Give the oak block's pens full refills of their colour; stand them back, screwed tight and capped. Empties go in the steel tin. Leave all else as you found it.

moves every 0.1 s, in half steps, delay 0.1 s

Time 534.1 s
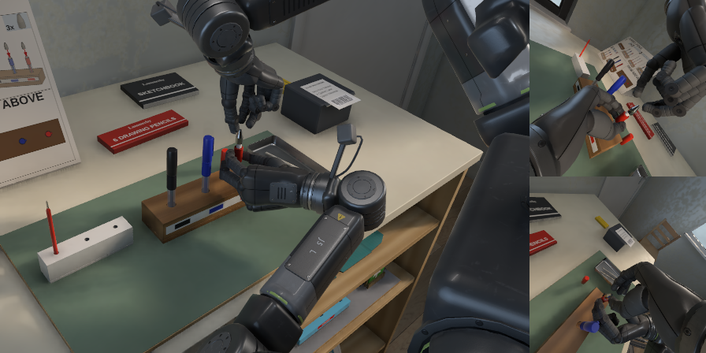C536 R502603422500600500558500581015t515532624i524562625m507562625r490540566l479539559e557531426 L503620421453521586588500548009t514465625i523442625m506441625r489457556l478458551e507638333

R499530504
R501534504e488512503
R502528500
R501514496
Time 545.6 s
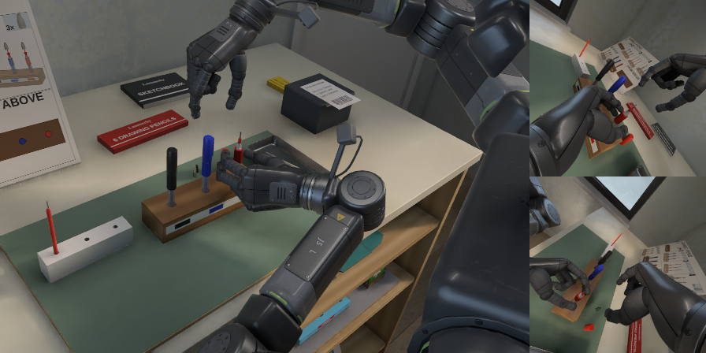C536 R493601428495600496425494434032t515515625i515581626m506543575r490540566l479540559e585568459 L503620422453521586588500548025t515474625i523434625m506433625r490460566l478461560e507638333

R550508463500496500500t500508500i500488500
R531504476t500509500i500487500
Rt500510500i500494500
Rt500509500i500494500
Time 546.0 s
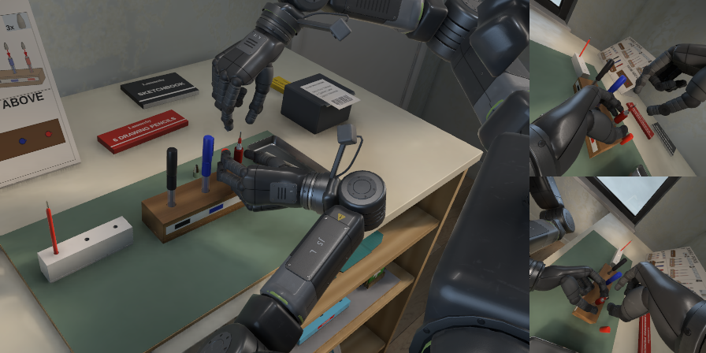C536 R502602422495600496426494433014t515525625i515566626m506543574r490540566l479540559e594569460 L503620422453521586588500548025t515474625i523434625m506433625r490460566l478461560e507638333

Rt500503499i500494498m500500499l500500499
R501498498t500501500i500497500m500501500l500499500
Rt500501499i500497499
Rt500505499i501496499m500500498r500500498l500500499
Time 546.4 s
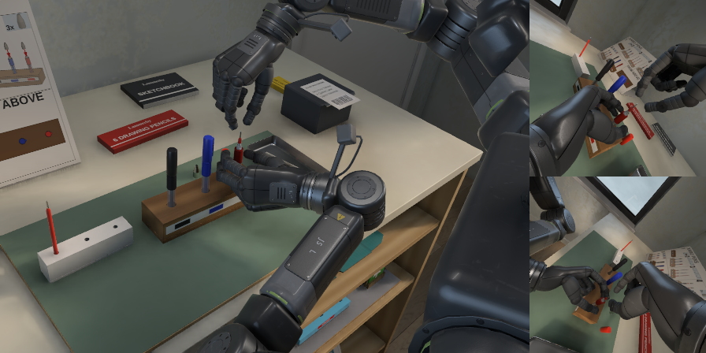C536 R502602422495600496426494433006t515531624i516561625m506544574r490540566l479539559e594569460 L503620422453521586588500548025t515474625i523434625m506433625r490460566l478461560e507638333

Rt499500500i500499500m500499500r500500501l500500501
Rt500503499i500497499m500500499r500500499l500500499
Rt500499501i499503501m500500501r500500501l500500501
hold
R501500498
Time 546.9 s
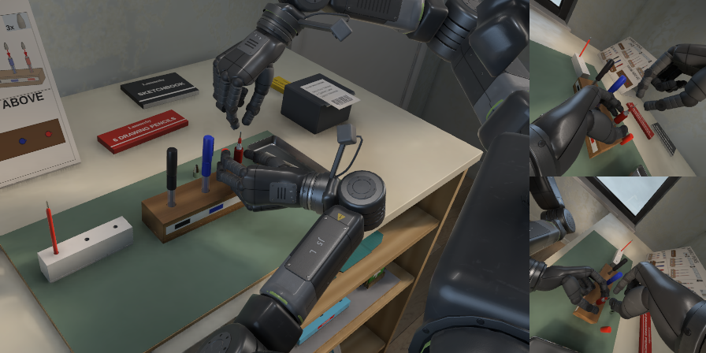C536 R502602422495600496426494433003t515533624i516559625m506543573r490540565l479539559e594569460 L503620422453521586588500548025t515474625i523434625m506433625r490460566l478461560e507638333

R501514496
R502532493500500498500i500501500
R502536493
R503530495
